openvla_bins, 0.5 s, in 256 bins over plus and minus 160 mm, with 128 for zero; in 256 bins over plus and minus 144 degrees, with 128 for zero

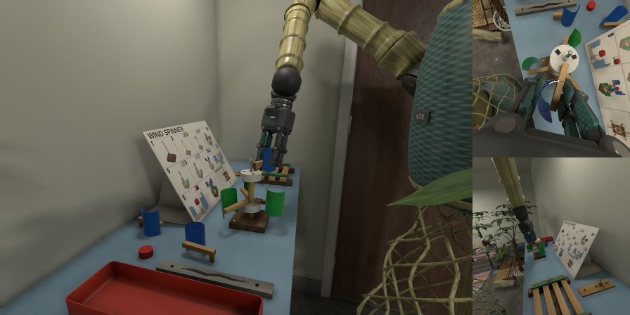R 97 5 673, -22 98 -2, -70 -14 70, 34. Base. Camera 344, 0 -97 -23

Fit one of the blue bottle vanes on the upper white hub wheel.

129 137 130 128 128 128 71 128 128 128
